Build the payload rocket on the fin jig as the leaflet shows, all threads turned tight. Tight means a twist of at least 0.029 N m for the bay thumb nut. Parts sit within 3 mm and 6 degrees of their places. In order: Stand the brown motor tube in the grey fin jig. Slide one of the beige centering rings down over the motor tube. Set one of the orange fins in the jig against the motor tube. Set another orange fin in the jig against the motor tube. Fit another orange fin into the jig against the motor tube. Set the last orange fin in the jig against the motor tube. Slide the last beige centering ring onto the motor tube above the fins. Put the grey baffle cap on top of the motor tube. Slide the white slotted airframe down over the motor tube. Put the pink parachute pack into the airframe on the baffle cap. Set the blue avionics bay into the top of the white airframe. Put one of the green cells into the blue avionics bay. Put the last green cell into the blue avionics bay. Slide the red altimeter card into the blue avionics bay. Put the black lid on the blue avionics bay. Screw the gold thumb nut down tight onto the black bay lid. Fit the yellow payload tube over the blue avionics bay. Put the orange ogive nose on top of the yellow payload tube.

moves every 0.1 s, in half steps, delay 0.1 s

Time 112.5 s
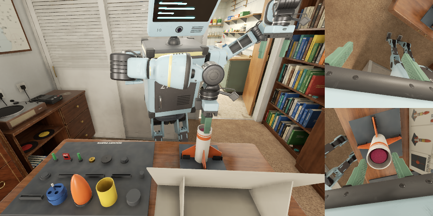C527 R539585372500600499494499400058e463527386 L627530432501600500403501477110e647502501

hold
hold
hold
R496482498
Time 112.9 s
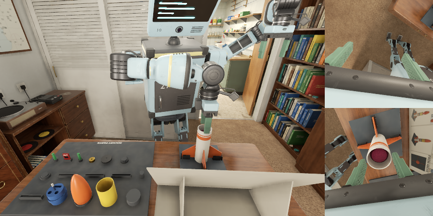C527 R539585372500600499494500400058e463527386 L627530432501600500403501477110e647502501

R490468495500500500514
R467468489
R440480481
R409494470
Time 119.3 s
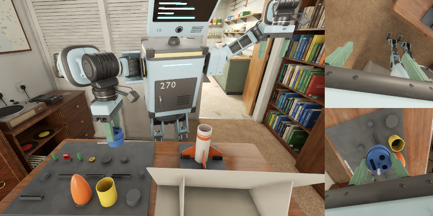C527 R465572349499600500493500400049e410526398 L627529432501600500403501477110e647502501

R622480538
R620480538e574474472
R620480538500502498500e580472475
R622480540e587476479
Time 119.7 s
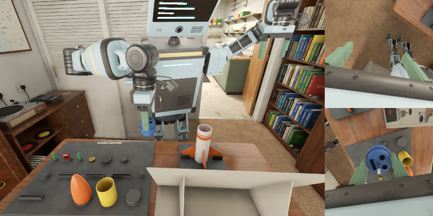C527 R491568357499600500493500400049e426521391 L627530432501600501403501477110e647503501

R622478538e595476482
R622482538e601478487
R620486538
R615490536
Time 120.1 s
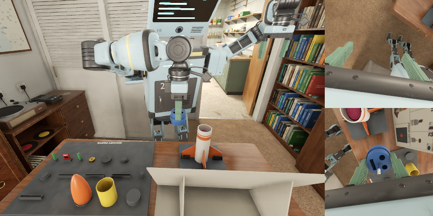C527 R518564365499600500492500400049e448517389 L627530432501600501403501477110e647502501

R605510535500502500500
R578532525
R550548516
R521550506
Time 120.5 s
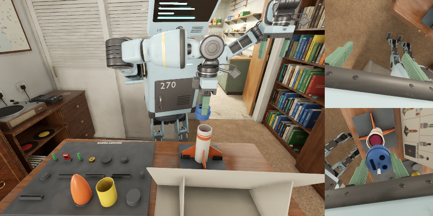C527 R538568372499600500491500400049e464519389 L627530432501600501403501477110e647503501

R504540502
R498522500
hold
hold
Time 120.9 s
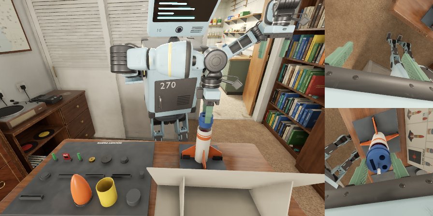C527 R539575372500600500491500400049e464522388 L627530432501600500403501477110e647503501

R500506498
R500512498
R500514500
R500510500
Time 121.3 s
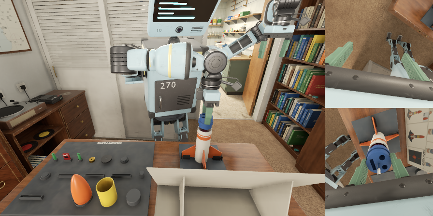C527 R539576372499600500491500400049e464522388 L627530432501600500403501477110e647503501

R500510500
R500512500
R502516500
R502516500
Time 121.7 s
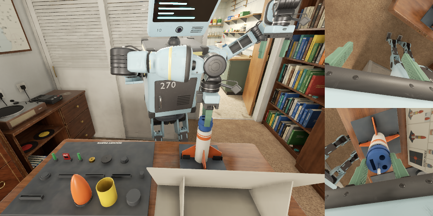C527 R539579372500600500491500400049e464524387 L627530432501600500403501477110e647503501

R500516500
R500514500
R500510500
hold
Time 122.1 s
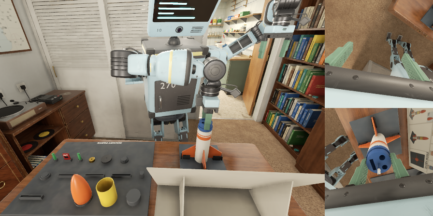C527 R539582372500600500491500400049e464525387 L627530432501600500403501477110e647503501

hold
hold
R500502502500500500515
hold
hold
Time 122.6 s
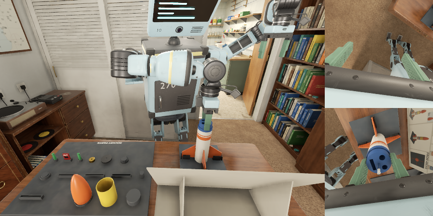C527 R539582372499600499491499400060e464526387 L627530432501600500403501477110e647503501

hold
hold
hold
R500482498
R500464498
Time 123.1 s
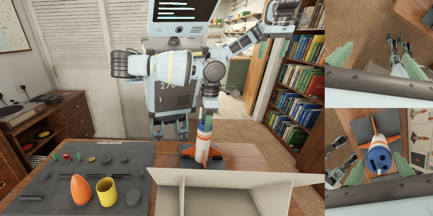C527 R539581372499600500491500400064e464525387 L627530432501600501403501477110e647503501

R496448500
R488446501500500500464
R464462499e464474503
R436490499500498500500
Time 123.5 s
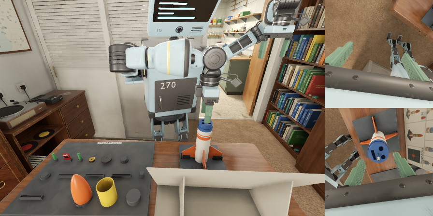C527 R536571372500600499491499400050e460520388 L627530432501600500403501477110e647503501

R408514500
R390524499
R378532500
R378534500500498500500
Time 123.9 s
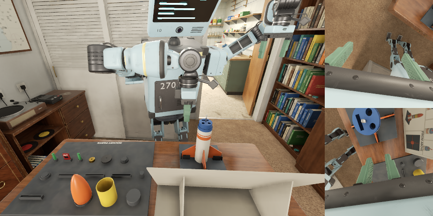C527 R513576372500600499492499400028e438522388 L627530432501600500403501477110e647503501

R378536502e384520528
R376534500502498502500
R376532500502498502500
R376536500500498502500
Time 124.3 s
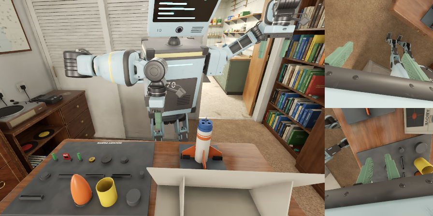C527 R487583372500600500494500400028e413528396 L627530432500600500403501477110e647503501

R378534500500498500500
R378532500500498500500e407528568
R376534500500498502500e416524573
R378534500500498502500
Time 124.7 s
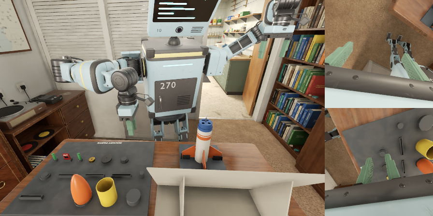C527 R460590372500600499496499400028e392534410 L627530432501600500403501477110e647503501

R378534500502498500500
R376534500500498500500
R374534501500498502500
R378534502500498502500
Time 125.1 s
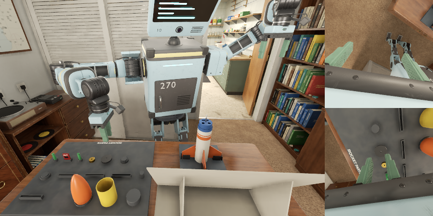C527 R433598373500600500497500400028e379542428 L627530432501600500403501477110e647503501

R380532500
R382534500500498500500
R400540500
R422546501
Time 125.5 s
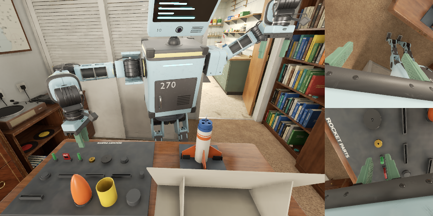C527 R409606373501600500498500400028e373546441 L627530432501600500403501477110e647503501

R456544500
R484536499
R498520498
hold
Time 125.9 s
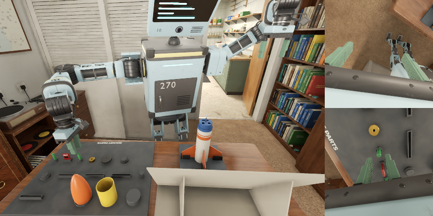C527 R403613373501600500498500400028e373547443 L627530432501600500403501477110e647503501

R502500500
hold
hold
R500500500
R500504500
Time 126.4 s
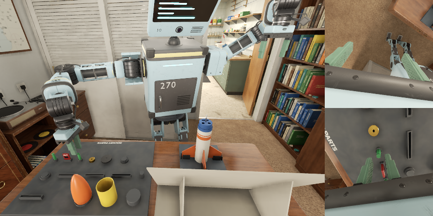C527 R403613373500600500498500400028e373547443 L627530432501600500403501477110e647503501

R500514500
R500522500
R500528500
R500524502498500500500
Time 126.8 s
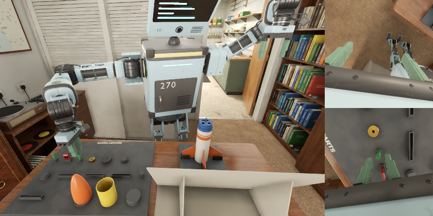C527 R403618373500600500499500400028e373547442 L627530432501600500403501477110e647503501

R500518502
R500510500
hold
hold
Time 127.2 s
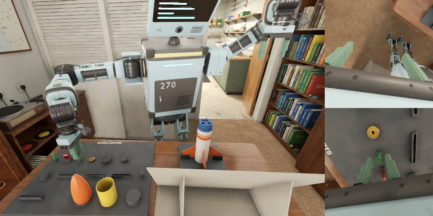C527 R403620373500600499498499400028e373547442 L627530432501600500403501477110e647503501

R500500500500500500472
hold
hold
hold
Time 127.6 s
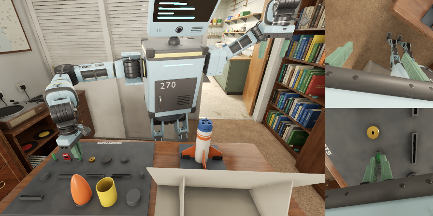C527 R403620373500600499498499400009e373547442 L627530432501600500403501477110e647503501

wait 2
R500496500
R500490500
R500486500
R500482500
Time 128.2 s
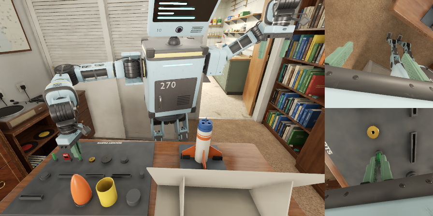C527 R403619373500600499498499400009e373547442 L627530432501600500403501477110e647503501

R502474500500498500500
R510466499500496500500
R532456499500494500500
R558448499502492500500
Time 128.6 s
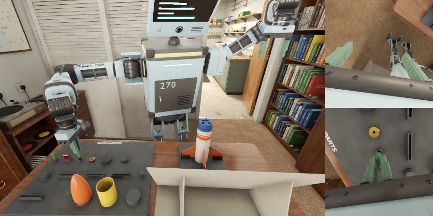C527 R406611373500600499501499400009e373546442 L627530432501600500403501477110e647503501

R586448497500488500500
R604452497500488500500
R614456498502486500500e527476436
R614458496502486500500e534470429
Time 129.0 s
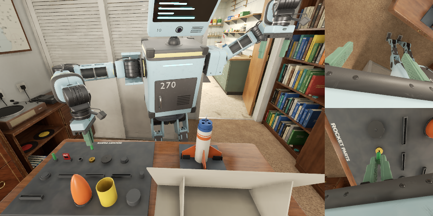C527 R427601372500600500510500401009e377543432 L627530432501600500403501477110e647502501

R612458497500486500500e540470428
R614460498500484500500e548470426
R614456496500482498500e556466427
R612458499502482498500e562468429
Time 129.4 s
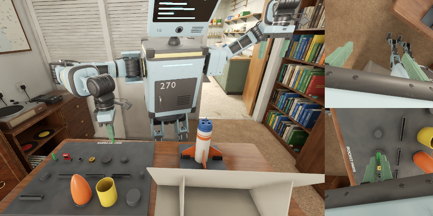C527 R451591372500600499522499402009e387536416 L627530432501600500403501477110e647503501

R614458498502484498500e570466430
R614458496500484500500e577464433
R612456497500482500500e583464439
R612456499500482498500e592468444
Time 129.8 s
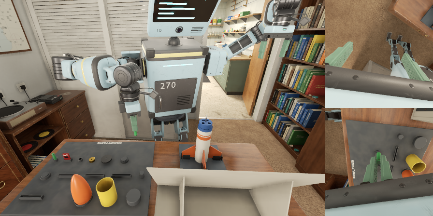C527 R475582371500600500534500406009e404528401 L627530432501600500403501477110e647503501

R614458498500484498500e596470450
R614458496500484498500e599470458
R612460497500484500500e601470465
R612456497500484500500
